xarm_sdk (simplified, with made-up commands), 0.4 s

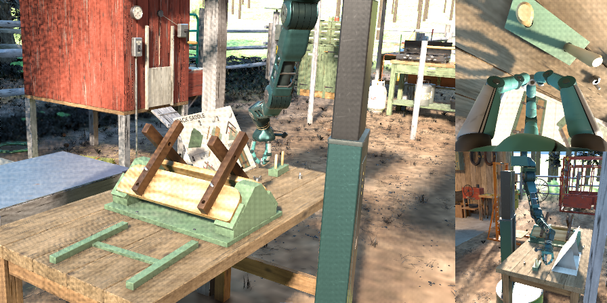R 293 -415 31, 1 1 -100, 19 98 1, 12, tips 0 -12 151, 13 8 151, -13 8 151. Base. Camera -316 1778 641, 32 -91 -25, -94 -34 4
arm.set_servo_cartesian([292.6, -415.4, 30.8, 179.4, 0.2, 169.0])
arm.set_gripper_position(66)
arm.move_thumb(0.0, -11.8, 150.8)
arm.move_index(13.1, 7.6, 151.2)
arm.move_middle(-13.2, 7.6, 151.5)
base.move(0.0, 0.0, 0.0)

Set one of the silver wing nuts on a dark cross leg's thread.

arm.set_servo_cartesian([335.4, -339.3, 73.9, 172.1, 4.1, 178.6])
arm.set_gripper_position(0)
arm.move_thumb(0.0, -1.3, 145.3)
arm.move_index(-4.4, -1.5, 140.7)
arm.move_middle(4.9, -1.9, 140.3)
